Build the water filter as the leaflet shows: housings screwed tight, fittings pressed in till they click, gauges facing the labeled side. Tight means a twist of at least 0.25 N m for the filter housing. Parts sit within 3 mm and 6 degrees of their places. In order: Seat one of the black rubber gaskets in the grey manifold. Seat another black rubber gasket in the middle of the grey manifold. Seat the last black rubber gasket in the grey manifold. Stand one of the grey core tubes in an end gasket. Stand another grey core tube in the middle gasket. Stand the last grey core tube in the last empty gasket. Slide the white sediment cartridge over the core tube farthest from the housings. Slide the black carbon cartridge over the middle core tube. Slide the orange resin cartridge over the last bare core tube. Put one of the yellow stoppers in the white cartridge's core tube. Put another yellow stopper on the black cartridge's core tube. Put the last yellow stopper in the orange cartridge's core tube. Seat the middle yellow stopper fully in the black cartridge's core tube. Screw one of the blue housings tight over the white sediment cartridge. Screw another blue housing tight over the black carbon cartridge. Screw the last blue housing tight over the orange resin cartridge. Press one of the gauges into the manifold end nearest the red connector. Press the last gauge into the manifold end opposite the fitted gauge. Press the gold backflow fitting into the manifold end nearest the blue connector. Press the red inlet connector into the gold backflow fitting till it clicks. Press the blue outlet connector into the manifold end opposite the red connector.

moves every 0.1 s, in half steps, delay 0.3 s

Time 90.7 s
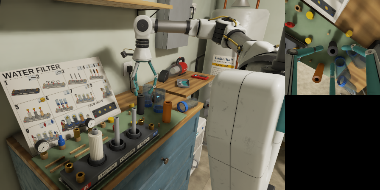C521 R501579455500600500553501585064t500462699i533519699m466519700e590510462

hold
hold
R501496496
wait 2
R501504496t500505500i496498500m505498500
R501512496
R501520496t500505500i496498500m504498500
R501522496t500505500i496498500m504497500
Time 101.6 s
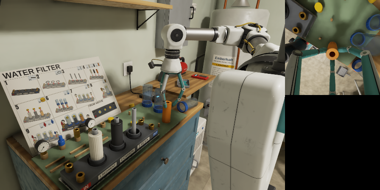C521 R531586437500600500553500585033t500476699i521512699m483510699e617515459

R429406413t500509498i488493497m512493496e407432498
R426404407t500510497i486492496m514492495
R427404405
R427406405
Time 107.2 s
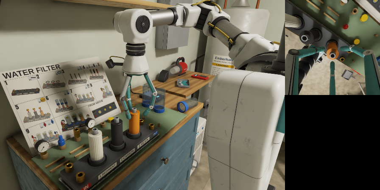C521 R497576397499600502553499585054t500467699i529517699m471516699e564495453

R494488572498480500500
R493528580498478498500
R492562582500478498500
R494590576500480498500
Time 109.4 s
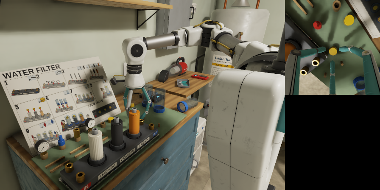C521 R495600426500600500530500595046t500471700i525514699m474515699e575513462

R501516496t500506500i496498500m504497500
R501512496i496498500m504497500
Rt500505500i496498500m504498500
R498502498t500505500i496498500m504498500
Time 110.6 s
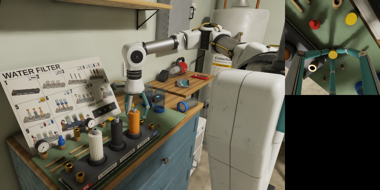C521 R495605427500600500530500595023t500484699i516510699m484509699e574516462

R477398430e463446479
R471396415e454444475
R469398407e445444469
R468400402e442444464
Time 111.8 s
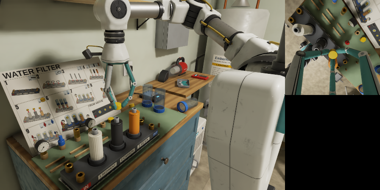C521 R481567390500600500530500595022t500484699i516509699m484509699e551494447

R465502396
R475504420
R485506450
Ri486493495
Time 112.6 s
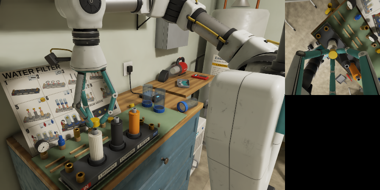C521 R471566362500600500530500595022t500484699i516510699m484509699e530489429

hold
R499506496
R497516493
R497528493
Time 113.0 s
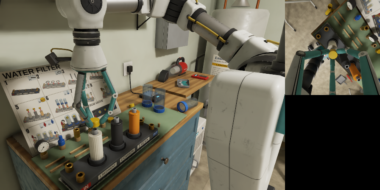C521 R471566362499600500530500595022t500484699i515510699m484509699e530489429

R499532496
R499528496t500509498i487491495m514493495
R501520496
hold
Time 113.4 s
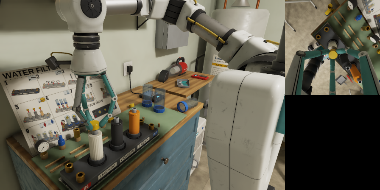C521 R471569362500600500530500595022t500484699i515510699m484509699e529490429

hold
hold
hold
Rt500505499i493496498m507496498
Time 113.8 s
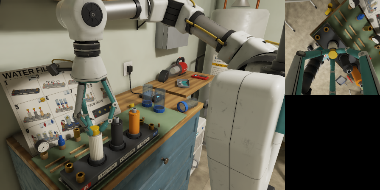C521 R471572362499600500530500595022t500484699i516509699m484509699e528492430

R498498498t500500499i500500501m500500501
R498496498t500499500i501500500m499501500
R500490498t500498500i501501500m499501500
R499476504500502500500t500498500i502501499m499501499
R499460514500504500500t500497500m498501500
R499458536500512500500t500491500i507504500m493504500
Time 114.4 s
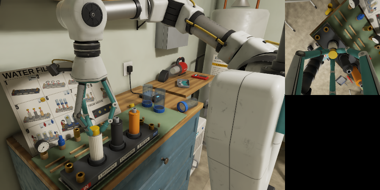C521 R471572362499600500530500595025t500483699i517510700m483510699e528492430

R499466559500518500500t500486500i511506500m489506500e538488528
R497486589500526498500i509505500e549498542
R497508611500532500500m495502500
R497530624500536500500
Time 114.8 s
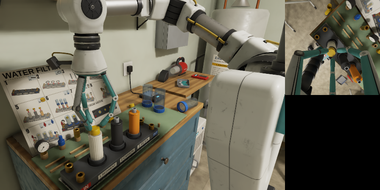C521 R471568364499600499532501595033t500478699i520512699m480512699e530490431

R496548626500536500500
R497560622502536500500
R496568617502534498500
R496572615502534498500
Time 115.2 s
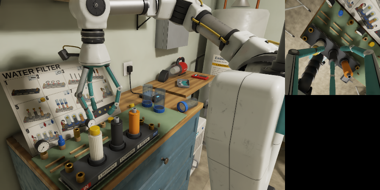C521 R470568380499600499547501589054t500467699i529517699m471516699e539491438

R496572615502534500500
R496572615502534500500e538542538
R498570618502534500500e536538533
R497570613500532500500
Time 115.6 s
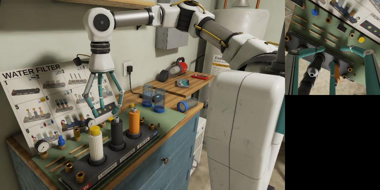C521 R470578400500600499563500578054t500467699i529517699m471516699e546498446

R496566607502530500500
R498558587502526500500
R499542567502520500500
R501526539
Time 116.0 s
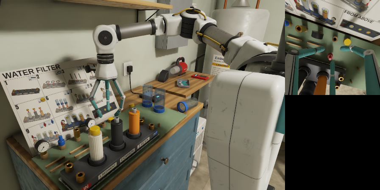C521 R469590419500600499576500565054t500467699i529517699m471516699e551504452

hold
hold
hold
hold
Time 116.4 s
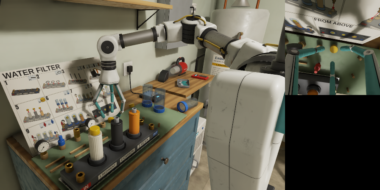C521 R469598432500600500584500555054t500467699i529517699m471516699e554509454

R497504495t500504500i497498500m504498500
R494510497
R494516497t500504500i497498500
R496520497t500504500i497498500m503498500
R501520496t500504500i497498500m503498500
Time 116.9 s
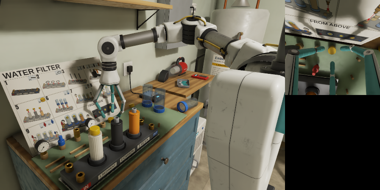C521 R469599433500600500584500554053t500467699i528517699m472516699e554510455

R501520496t500504500i497498500m503498500
R501516496t500504501i497498501m503498501
R500514498t500504501i497498501m503498501
Rt500505500i496498500m504498500
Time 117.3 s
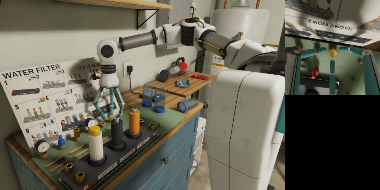C521 R468602433500600500584500554042t500473699i524514699m477513699e553511455

Rt500506500i495497500m505497500
Rt500506500i495497500m505497500
Rt500505500i496498500m504498500
Rt500502499i498499499m502499499
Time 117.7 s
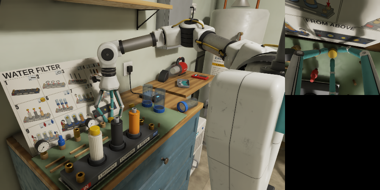C521 R468605433500600500584500554032t500479700i520512700m480511700e553513455

Rt500506498i492496497m508496497
Rt500510496i487492495m513493495
R501494496t500511496i485491495m515491495
R502480492
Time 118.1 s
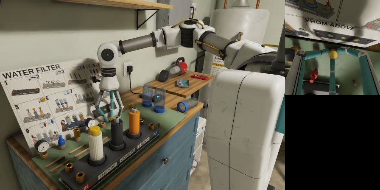C521 R468605433500600500584500554025t500483700i517510700m483510700e553513455

R503460482m514491495
R512440459
R518428436
R524422415e507448487
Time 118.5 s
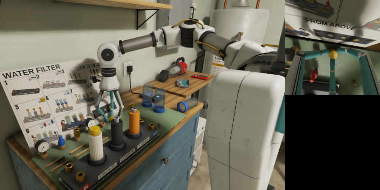C521 R468604433500600500584500554022t500484699i516510699m484509699e553512455

R527420401
R530422396
R530422394
R530422394
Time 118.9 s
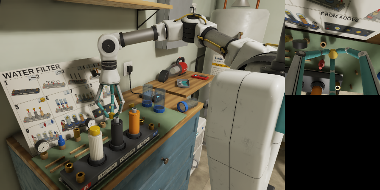C521 R471594425499600500584500554022t500484699i516510699m484509699e554507454

R530422394
R532422394
R530424394
R530432396i487491495m515493495e488450467
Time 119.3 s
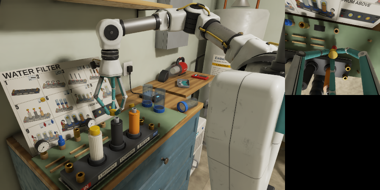C521 R475582409499600500584500554022t500484699i516510699m484509699e553498450

R529444400
R525464413
R521484431
R513496456
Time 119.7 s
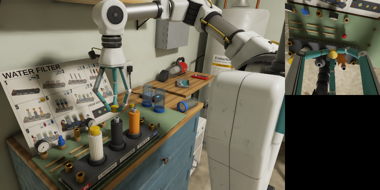C521 R480570392500600500584500554022t500484699i516510699m484509699e551490445

R506500477
hold
hold
hold
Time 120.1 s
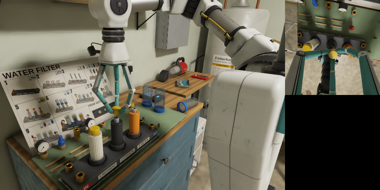C521 R483566380500600500584500554022t500484699i516509699m485509699e548485440

R499506496i486492495m514491495
R497514495
R497528495
R499534496
R498532498
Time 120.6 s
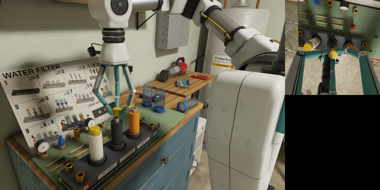C521 R484566379500600500584500554022t500484699i516509699m485509699e548485440

R500522498
hold
R501504496
hold
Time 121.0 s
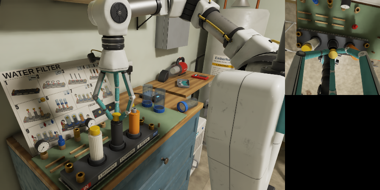C521 R483571379500600500584500554022t500484699i516510699m484509699e546487441

hold
hold
Rt500507498i490494496m511494496
R501496496t500502499i496498499m504498499
